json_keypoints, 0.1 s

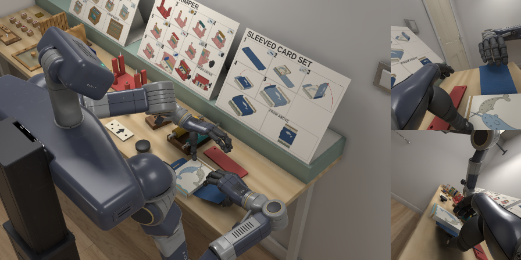R 385 -128 879, 0 67 -74, 0 74 67, 56, tips 15 11 124, 21 82 125, 4 82 126, -13 83 122, -28 84 109. L 495 -6 882, -12 -62 -77, -41 74 -53, 96, tips 15 18 120, 21 -112 121, 4 -112 122, -13 -113 119, -29 -110 98. Base. Camera -353 -822 2067, 51 53 -67, 72 -69 -1
{"right": {"points": [385.1, -208.3, 968.4, 385.0, -156.2, 853.9, 384.8, -99.8, 904.6], "thumb": [14.8, 11.3, 124.2], "index": [21.0, 81.8, 125.4], "middle": [4.0, 82.3, 125.5], "ring": [-12.5, 82.6, 121.8], "little": [-27.5, 84.4, 109.4]}, "left": {"points": [509.1, 69.2, 974.9, 471.5, 37.4, 851.1, 518.7, -48.5, 913.1], "thumb": [15.5, 18.5, 120.0], "index": [21.0, -112.2, 120.6], "middle": [4.0, -112.2, 122.3], "ring": [-12.8, -112.6, 118.6], "little": [-28.6, -109.9, 98.5]}, "base": [0.0, 0.0, 0.000]}

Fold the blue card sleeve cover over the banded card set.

{"right": {"points": [384.8, -181.6, 989.7, 384.8, -129.1, 875.4, 384.6, -73.1, 926.0], "thumb": [14.9, 11.4, 124.3], "index": [21.0, 81.8, 125.3], "middle": [4.1, 81.6, 125.5], "ring": [-12.5, 82.4, 121.8], "little": [-27.5, 84.6, 109.4]}, "left": {"points": [508.7, 69.1, 973.5, 471.4, 37.4, 849.6, 518.5, -48.5, 911.6], "thumb": [14.9, 18.5, 119.1], "index": [20.9, -112.3, 120.6], "middle": [4.0, -112.1, 122.5], "ring": [-12.6, -112.6, 118.7], "little": [-28.6, -109.0, 99.1]}, "base": [0.0, 0.1, 0.000]}
